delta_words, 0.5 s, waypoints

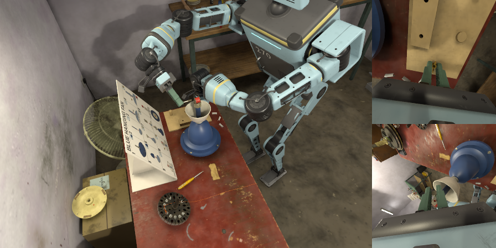R -88 696 749, 56 64 -53, -20 72 66, 13. L -3 951 954, 0 100 0, -26 0 97, 11. Camera 1733, -7 74 67, 100 9 0

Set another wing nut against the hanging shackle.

R right 0 close 13 L right 3 up 45 near 5 tipaway 4 ccw 13 tipleft 6 close 11
